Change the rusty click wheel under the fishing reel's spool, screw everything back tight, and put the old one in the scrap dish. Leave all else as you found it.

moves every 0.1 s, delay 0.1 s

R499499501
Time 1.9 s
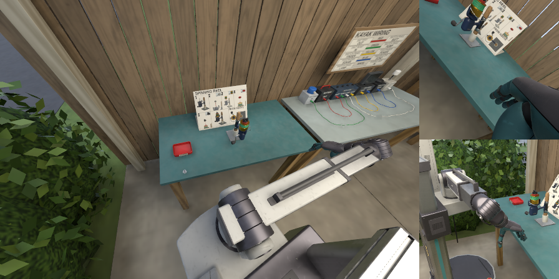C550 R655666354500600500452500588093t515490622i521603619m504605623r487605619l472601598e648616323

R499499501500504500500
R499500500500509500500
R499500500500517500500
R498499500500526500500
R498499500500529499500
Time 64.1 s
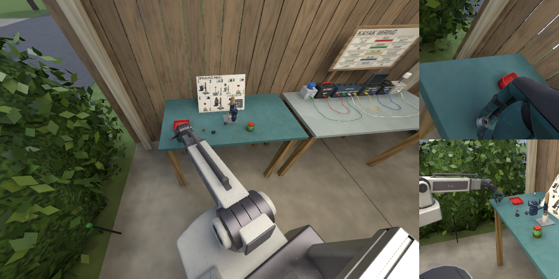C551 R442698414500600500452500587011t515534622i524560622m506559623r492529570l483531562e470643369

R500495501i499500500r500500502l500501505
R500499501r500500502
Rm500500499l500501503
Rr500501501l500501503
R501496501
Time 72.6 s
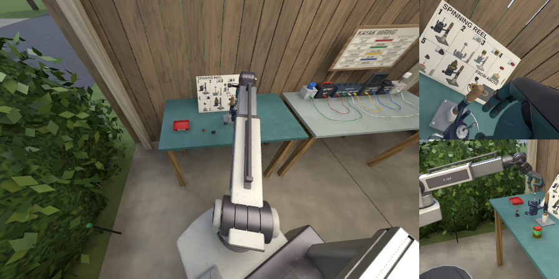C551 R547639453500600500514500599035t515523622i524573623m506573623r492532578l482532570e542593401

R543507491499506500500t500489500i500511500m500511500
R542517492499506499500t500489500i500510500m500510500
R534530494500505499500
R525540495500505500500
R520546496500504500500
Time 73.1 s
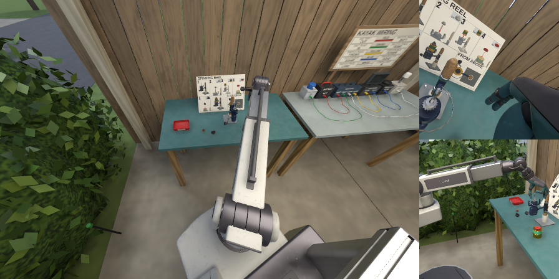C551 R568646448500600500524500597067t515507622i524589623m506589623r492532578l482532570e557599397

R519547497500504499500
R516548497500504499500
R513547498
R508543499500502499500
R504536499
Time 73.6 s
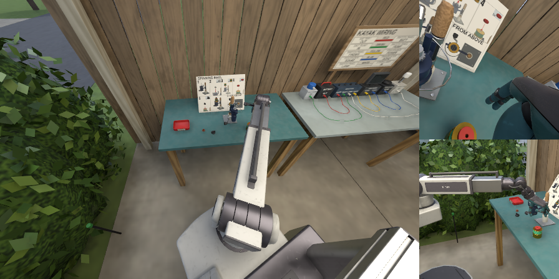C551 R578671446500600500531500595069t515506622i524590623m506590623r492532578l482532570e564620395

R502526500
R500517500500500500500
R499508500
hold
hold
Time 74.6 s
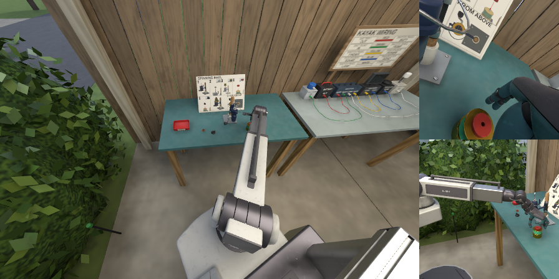C551 R579689446500600500532500595069t515506622i524590623m506590623r492532578l482532570e565635396

R499511500
R499506500
hold
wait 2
Rt500504500i500498500m500497500
Rt500506500i500496500m500495500
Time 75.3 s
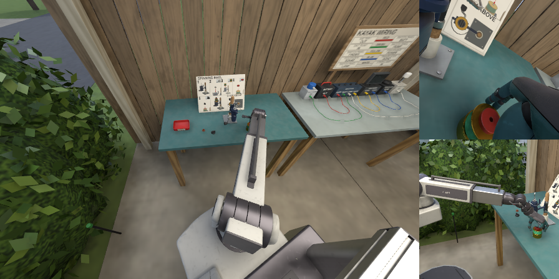C551 R579694446500600500532500595069t515506622i524589623m506589623r492532578l482532570e565639395

Ri500495500
Ri500495500m500495500
Ri500494500m500495500
Rt500501500i500494500m500495500
Rt500502500i500494500m500495500
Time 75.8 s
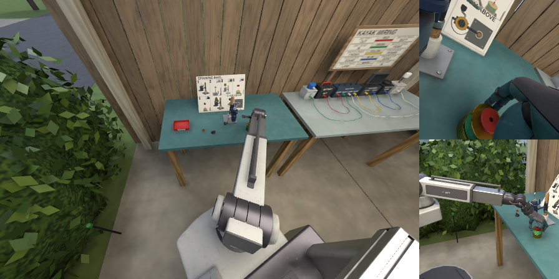C551 R579694446500600500532500595055t515512622i524581623m506582623r492532578l482532570e565639395

Rt500503500i499500500m500494500
Rt500504500m500494500
Rt500499500i500502500m500494500
Rt500503499i500497500m500498499
Rt501509499i500494500m500496499r500499496l501499498
Rt501511499l502499496
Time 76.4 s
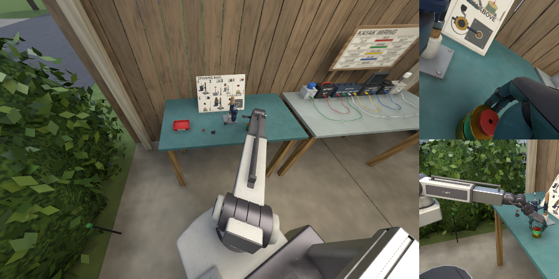C551 R579694446500600500532500595051t515512622i524580623m506575624r492532578l482532570e565639395

R499500501t500510499i500495500m500494499r500499496
Ri500495500r500499496l502499496
R500496501t500510498r500499496l501499496
R500488501r500499496l501499496
R499483500r500499496l501499496
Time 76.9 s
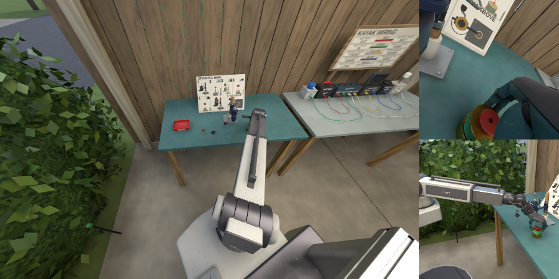C551 R579694446500600500532500595047t515514622i524578623m506576623r492530573l483531564e565639396

R499482500m500494498r500499496l501500497
R499487501r500499496
Rr500499496l500501498
hold
Rt501509499r500500496l500501498
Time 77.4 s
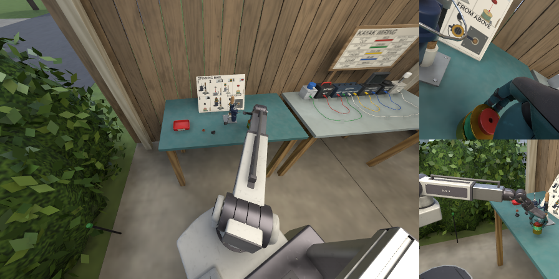C551 R579687446500600500532500595047t515515622i524578623m506576623r492528568l484530559e565633396

hold
R499495500
R499487500
R499476500
R498464501500499500500
R496454501
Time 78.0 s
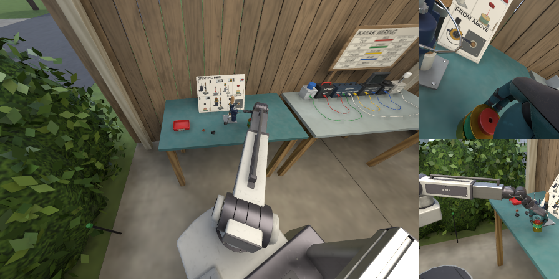C551 R579681446500600500532500595047t515514622i524578623m506576623r492528565l483531556e564629395

R494450501500498500500
R492448502500497500500
R491447502500497500500
R490448502500497500500
R489448503500496500500
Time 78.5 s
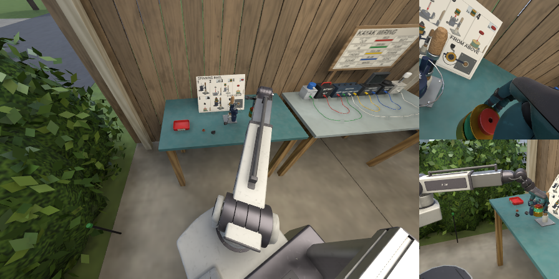C551 R576654447500600500528500596047t515514622i524578623m506575623r492528565l483531556e563606395

R482452505499496500500
R473458506499496500500
R463469508500495500500
R455483510500495501500
R454493510500495501500
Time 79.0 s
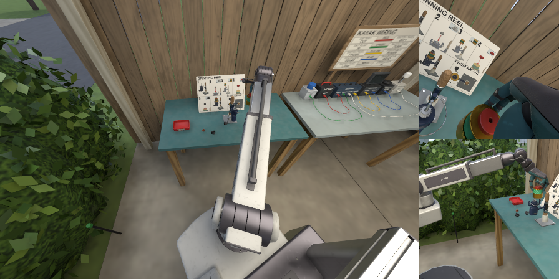C551 R564630449501600500520500598047t515514622i524578623m506575623r492528565l483531556e555586398

R459498509500496500500
R469500507500497500500
R479502505
R488508503500498501500
R495516501
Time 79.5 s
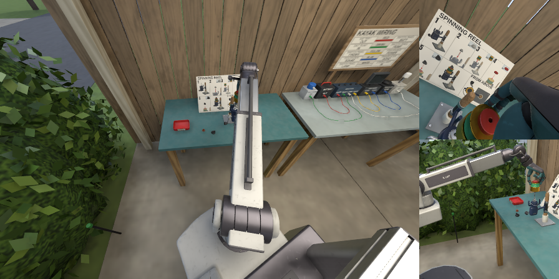C551 R545629454501600500514500599047t515514622i524578623m506575623r492528565l483531556e540584402

R499519501
R500516501
R499511500
R499505500
hold
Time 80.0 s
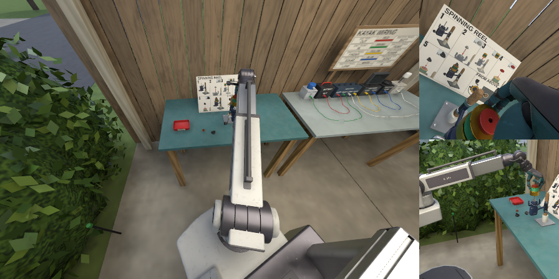C551 R544637454500600500513500599047t515514622i524578623m506575623r492528565l483531556e540591402

hold
R500502502
R501505503
R500505502
R500505501
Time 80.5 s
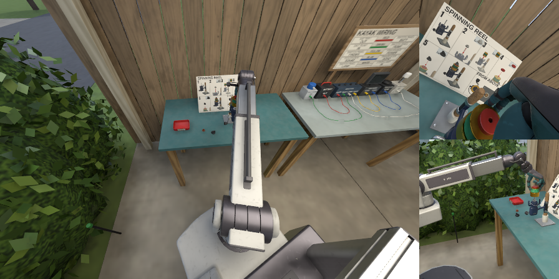C551 R544639454500600500513500599047t515514622i524578623m506575623r492528565l483531556e540593402

R500505501
R499504501
R499502500
hold
Ri499494499m500495499r499500498
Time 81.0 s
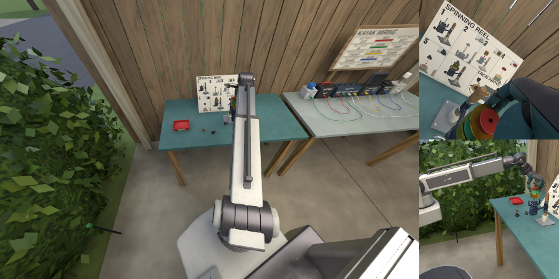C551 R544641454500600500513500599047t515514622i524578623m506575623r492528565l483531556e540594402

hold
R499501501
R499506501
R500511501
R500514501
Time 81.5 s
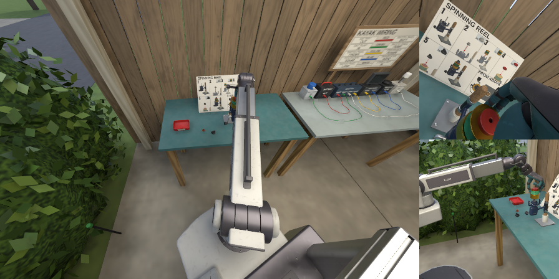C551 R544643455500600500513500599047t515514622i524577623m506575623r492528564l483531556e540595402

R499514500
R499513500
R499512501
R499510501
R499508500
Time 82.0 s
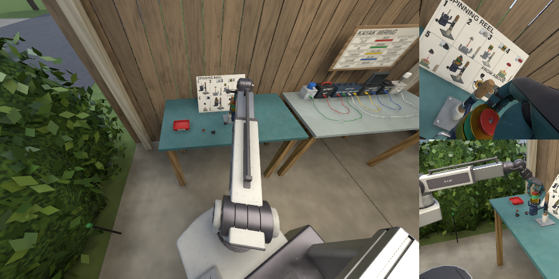C551 R544650455500600500513500599047t515514622i524577623m506575623r492528564l483531556e540602402

R500505500
hold
hold
Rt500507499i499497500m500497500
R499500501t500503500i500499500m500499500r500500499
Rt500499500i500501500m500501500r500500499
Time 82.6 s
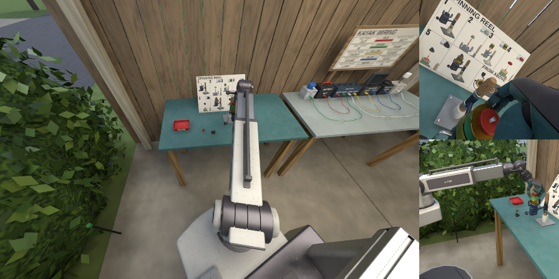C551 R544651454500600500513500599047t515514622i524577623m506575623r492528564l483531556e540603402

Rr499500500
Rt500499500m500501500r499500500
R499499501t500499500i500501500m500501500r500500499
R499494501t500497500i500503500m500503500r500500499
R500487500t500493499i500507500m500508500r500500503l500500502
R500480500t500490499i500509500m500512500r500500505l500500508
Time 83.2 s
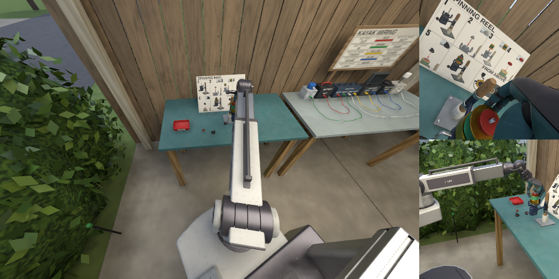C551 R544650455500600500513500599053t515511622i524580623m506578623r492528564l483531556e540602402

R499477500t500493500i500508500r500502509l500500510
R499481501t500499500l500500505
R500488501t500503500r500501503l500500505
R500494501r500501503l500500504
hold
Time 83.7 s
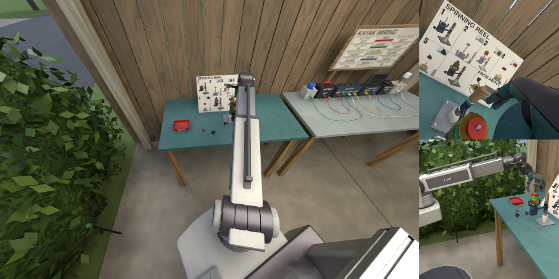C551 R544640455500600500513500599071t515504622i524590623m506590623r492530574l482531565e540594402

Rr500501503
Rl500501502
R498499500t500501500i500499500m500498500l500502503
R493496498500499500500t500504500i500495500m500495500
R486494494500498500500t500507500i500492500m500492500
R474496488500495500500t500510500i500490500m500490500
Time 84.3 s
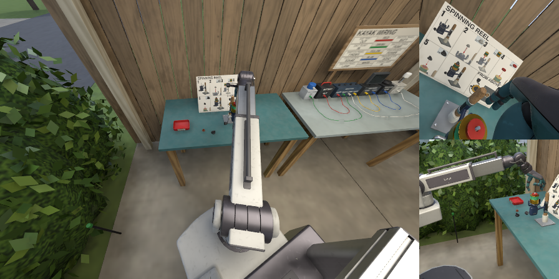C551 R543639454500600500512500599066t515507622i524588623m506588623r492531578l482532570e539593402

R463500484500493500500t500509500i500490500m500489500
R457506482500492500500t500507500i500494500m500495500
R457513482500491500500t500505500i500495500m500495500
R463525484500492500500t500505500i500496500m500496500
R470535487499493500500t500498500i500497500m500496499
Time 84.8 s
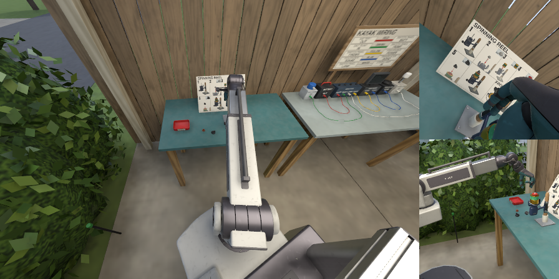C551 R524641446500600501500499600042t515519622i524575623m506576623r492531578l482533570e526595393

R476542490499493500500t501513497i499490499m500489497r500499497l501499498
R480546492500494501500t500501500i500499500m500499500r499500500l500500501
R483548493500495501500t500503500i500499500m500500501l500500501
R483547493500495500500t499496501i500504500m500505501
R485547494500496500500i500502500
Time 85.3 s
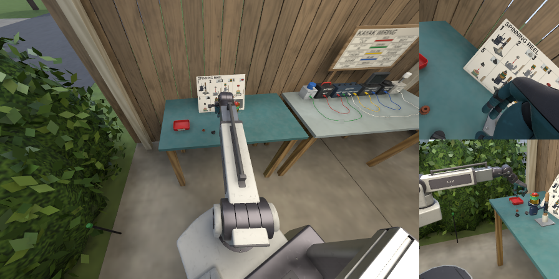C551 R511664440500600500488500599030t515525621i524570623m506570622r491531578l482532570e518614388

R488547495500497500500
R491543497500497500500r500500499
R495537498
R498527499
R499517500
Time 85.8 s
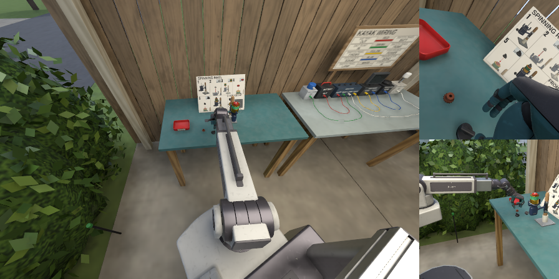C551 R505688438500600500482500598034t515523622i523572623m506572622r491531578l482532571e515634386

R499508501
hold
hold
hold
R501504501500497500500
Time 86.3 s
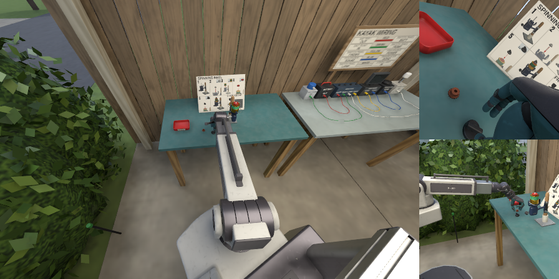C551 R505692437500600500482500598034t515523622i523572623m506572622r491531578l482532571e514638386

R501508502500493500500
R500514502500491500500
R500517502500492500500
R500516502500495500500
R500512501
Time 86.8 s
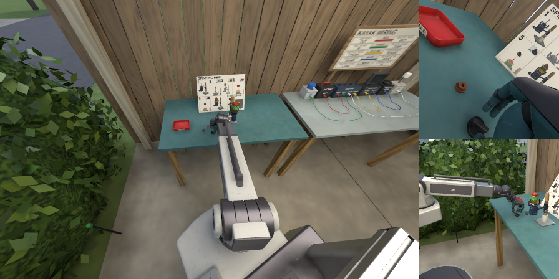C551 R505699438501600500470500595034t515523622i523572623m506572622r491531578l482532571e517642388

hold
hold
hold
Rt500503500i500498500m500497500
R500501501t500505500i500497500m500496500
Ri500497500m500496500
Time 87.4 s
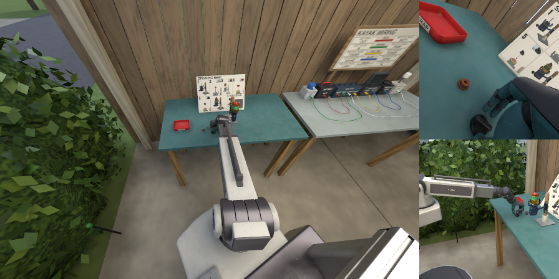C551 R505701438501600500469500595032t515524622i523571623m506571622r491531578l482532571e517645388

Rt500504500i500497500m500496500
Rt500504500i500497500m500496500
Ri500497500m500496500
Rt500504500i500497500m500496500
Rt500504500i500497500m500496500
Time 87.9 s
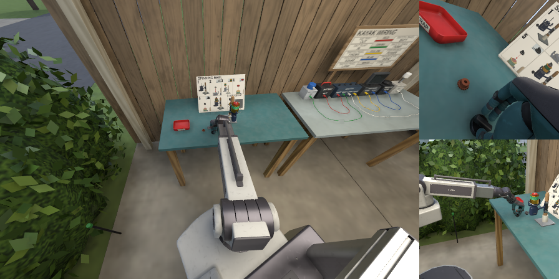C551 R505701438500600500469500595020t515530622i523566623m506564622r491531578l482532571e517645388

Rt500504500i500496500m500496500
Rt500504500m500496500
Rt500504500i500496499m500496500
Ri500496499m500496500
Rt500503500
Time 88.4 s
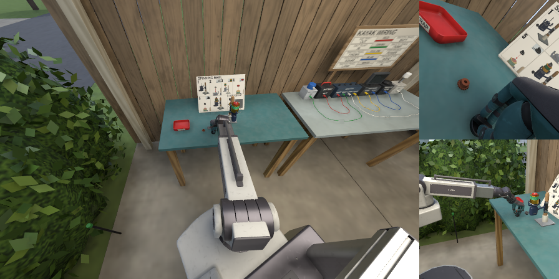C551 R505701438500600500469500595008t515536622i523560622m506558623r491531578l482532571e517645388

Rt500499500i501500500m500501500
Ri500502501
Rt501515494i499498499m499492496r500499498l501500499
Rt504529486i498489497m499485493r500499496l502499496
Rt505535479i497483494m499480490
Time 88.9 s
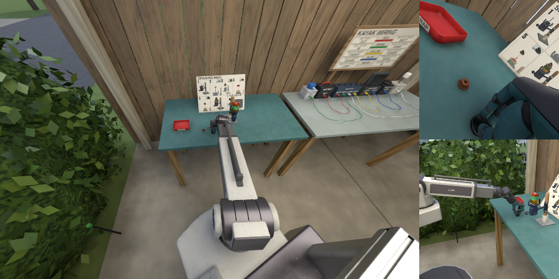C551 R505701438500600500469500595005t515539621i523560622m506557622r491531578l482532570e517645388

Rr500499496l502499496
R499496500t504531482r500499496l502499496
R499488500t504529484i498485495m500483491r500499496l501499496
R500483501t503527485i498486495m500484491r500499496l501499496
R500483501t502524487i498488496m500486492r500499496l501500497
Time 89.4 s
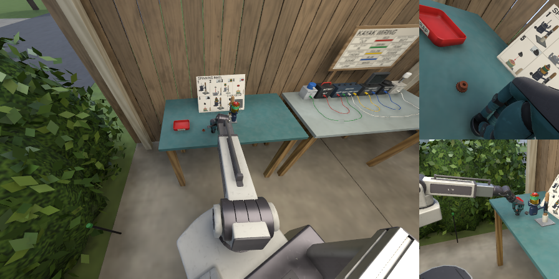C551 R505698438500600500469500595003t516540621i523560622m505556623r491529572l483530563e517643388

R500489500t502522489i499489497m499487493r500499496l501500497
R500495500t501520490i499490497m499488494r500499496
R500499501r500499496l500501498
Rt501519491i499490497r500500496
Ri499491497l500501499
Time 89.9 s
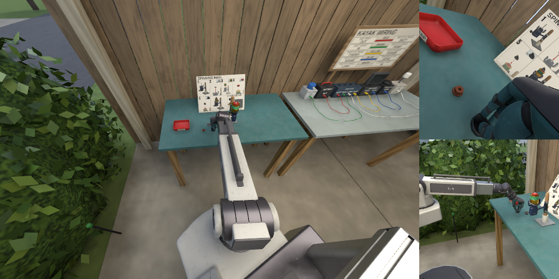C551 R505693438500600500469500595004t515540621i523560622m504556623r492528568l484530558e517639388

R500495501t501520491i499490497r500500497
R500486501t501521490m501487494r500500497
R502474501t501522489i498489497m501487493
R504461502499502500500
R507452504499504500500r500501498
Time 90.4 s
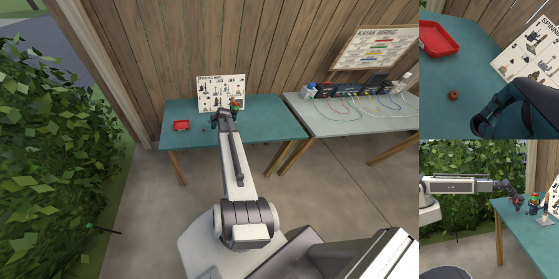C551 R506685438501600500470500595004t515539621i523559622m506556623r492528565l483531557e518634388

R511450505500505500500t501521490i499490497
R514450506500506500500t501520491i499491497m499488494r500501498
R516450508500506501500t500518492i499492498
R517451508500507500500i499493498m499489494
R517451508500507500500t500520491i499492498m498488494
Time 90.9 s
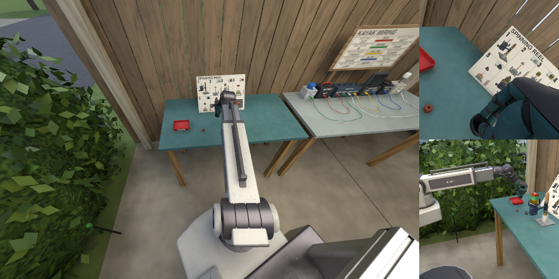C551 R513657441500600500480500598004t515539621i523559622m507556623r492529565l483531557e521611390

R520454510500508500500t500518492i499493498
R526459512500509500500t500516493i499495498m499489495
R534470515499511500500t501515494i499496499m500490495
R540483518499512500500t501514494
R542493519500512499500t501519491i499492497m500487493
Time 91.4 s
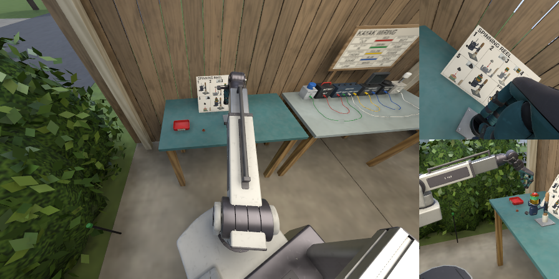C551 R528636447499600500498500600004t515539621i523560622m506557623r492529564l483531557e529592394

R538499517500511499500t501520490i499491497
R528504513500508499500t501519492
R516508508501505499500t502522489i498491497m497486493
R507508504t502524488m497485492
R502504502500501500500
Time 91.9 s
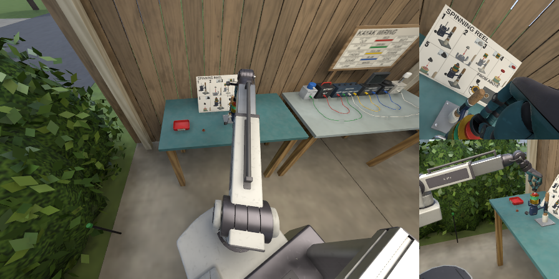C551 R544637454500600500513500599004t515539621i523559622m507557623r492529564l483531557e539591401

Ri498490497m498484492
Ri499491497m495485492
hold
R500502500
R502504500t502525487i498489496m504486492
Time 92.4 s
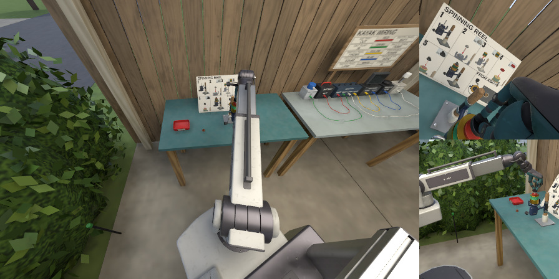C551 R544638454500600500513500599003t515539621i523559622m501555622r492529564l483531557e540592402

R502505500t502526486i498487496m504486492
R501505500t502526486i498486496
R500505500
R499505501t500526486
R499504501t499524488i498488496m501487493
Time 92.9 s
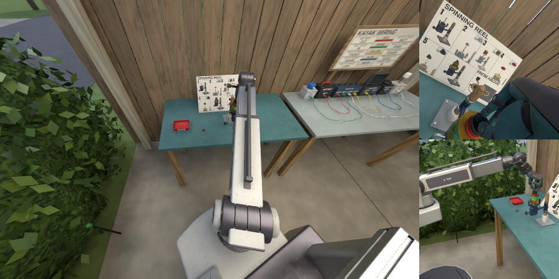C551 R545640454500600500513500599002t516540621i523559622m504554622r492529565l483531557e541594401

Rt498521490i498490497m501489495
Rt498518491i498492497m501490495
Rt497517493i499493498m500491496
hold
R499501500500509500500t497519491i499492498m498489495
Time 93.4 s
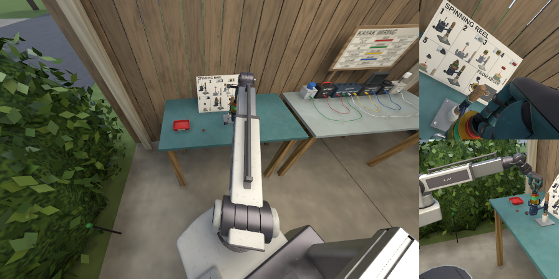C551 R545641454500600500513500599004t516539621i523559622m507556622r492529565l483531557e540595401

R499501500500526500500
R499502499500538500500
R499502499500542500500t498518492i499493498m500488494
R499501500499542500500t498515493i499494498m500489494
R498501500499542500500t497514494i499495499
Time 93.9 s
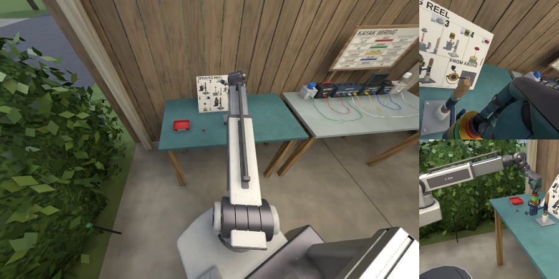C551 R545641453499600501564500577004t515539621i523559622m506557623r492529564l483531557e530595404

R498501500499539499500t498515493
R499501500500532499500t499521490i499492497m500486493
R499501500500522500500
R499501500499510500500t499519491i499493498
Rt499522489i498492497m499485492
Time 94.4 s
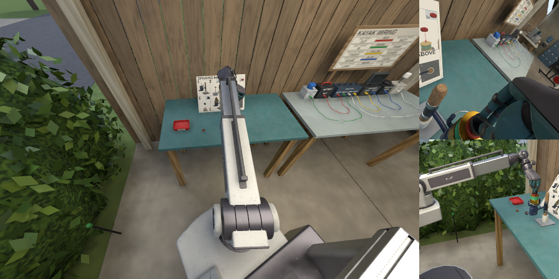C551 R544641453500600501595500530004t515539621i523558622m506557623r492529564l483531557e519594416

Rt500525487i498490497m499484491
hold
Rt500513495i500495499m501492496r500500499
R500500499t500499500i500499500m505500500r500500501l499500500
Ri500500499m504501501r499500500l499500500
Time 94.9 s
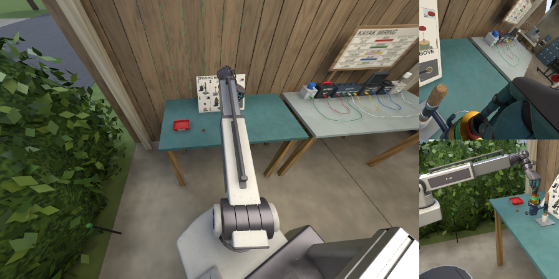C551 R544641453500600500595500530004t515539621i523559622m504556622r492529565l483531557e518594417

Rt499499500m501501501r500500499l501500500
R499496500i500500499m500501500r500500499l501500500
R499490500500499500500t499499499i500501500m500502499
R499487500502494499500t500495500i500505501m500506499r500500501l500500501
R499490500504486497500t500490500i500511501m500510500r500500505l500500506
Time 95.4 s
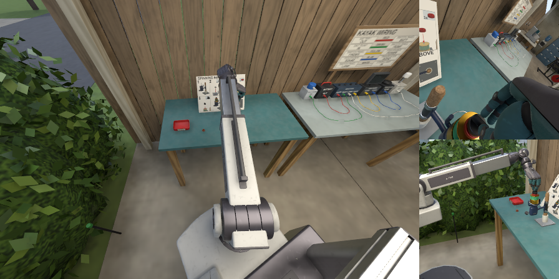C551 R544638453500600500595500532009t515536621i523561622m506559623r492529565l483531556e518593416

R499494500505478495500t500490501i501511501m500510501r499501509l500500505
R499497500507472494500m500506500l500501509
R500498500508469494500r499502506l500501507
R500499499508468494500i500499500r500502505l499501507
R500499500508468494500r500501503l500500504
